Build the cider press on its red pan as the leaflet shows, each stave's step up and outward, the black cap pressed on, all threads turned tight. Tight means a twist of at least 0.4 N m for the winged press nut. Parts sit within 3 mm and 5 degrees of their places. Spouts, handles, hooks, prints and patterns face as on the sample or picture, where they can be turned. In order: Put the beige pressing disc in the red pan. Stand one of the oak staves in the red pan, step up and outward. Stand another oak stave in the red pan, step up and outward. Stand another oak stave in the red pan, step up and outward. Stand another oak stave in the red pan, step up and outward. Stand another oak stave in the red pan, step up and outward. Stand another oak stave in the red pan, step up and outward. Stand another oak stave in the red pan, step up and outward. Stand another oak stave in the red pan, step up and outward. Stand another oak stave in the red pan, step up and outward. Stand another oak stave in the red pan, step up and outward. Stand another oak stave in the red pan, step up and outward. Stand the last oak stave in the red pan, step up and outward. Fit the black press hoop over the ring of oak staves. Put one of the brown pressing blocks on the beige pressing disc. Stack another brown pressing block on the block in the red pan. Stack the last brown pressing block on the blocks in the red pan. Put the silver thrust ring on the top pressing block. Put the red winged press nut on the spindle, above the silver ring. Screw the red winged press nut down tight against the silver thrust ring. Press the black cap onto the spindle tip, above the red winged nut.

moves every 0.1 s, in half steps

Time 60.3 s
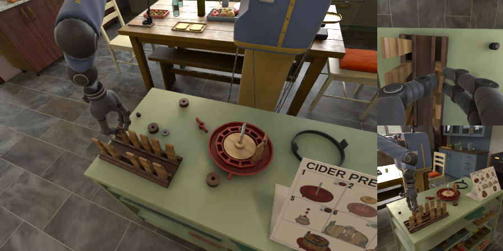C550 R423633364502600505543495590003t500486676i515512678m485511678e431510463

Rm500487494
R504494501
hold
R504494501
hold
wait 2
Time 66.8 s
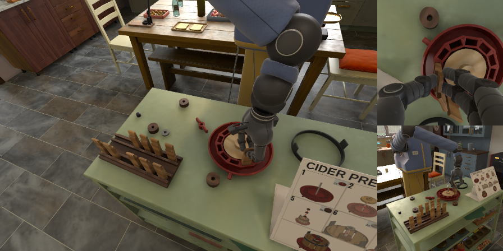C550 R540631331499600505484495599003t500486676i515512678m485510678e484501410

hold
hold
Rt500508497i500494498m500494498
Rt500501500i500499500m500499500
Rt500498500i500501500m500501500
Rt500497500i500503500m500503500
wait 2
Rm500504500
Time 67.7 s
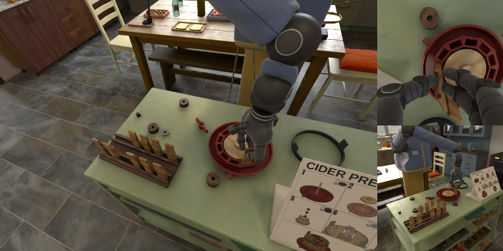C550 R540631331499600505484495599010t500482677i515516678m485514678e484501410

Ri500501500
hold
hold
R504480501t500496500i500504500m500504500
R502462501t500488500i500512500m500512500
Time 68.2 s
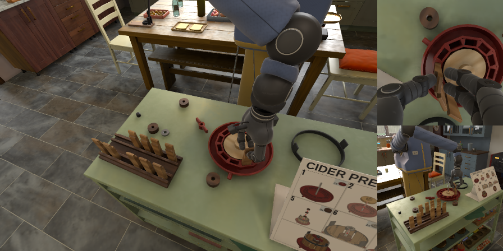C550 R540629331499600505484495599013t500481677i515517678m485518678e485500411

R484450501500502500500
R463450503500506500500
R432460503500510500500e469480530
R409476504500514500500e461490531
R396484502500516500500
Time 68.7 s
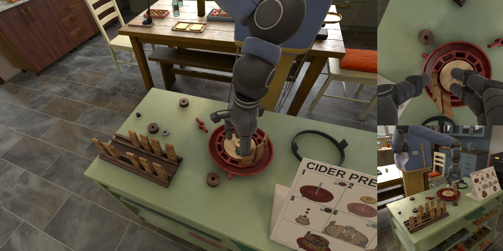C550 R526619331499600505491495599036t500470677i515528678m485529678e477494418

R393488503500516500500
R395494507502516501500
R398496509500516503500
R396494512499516502500e461504531
R396494519499516502500
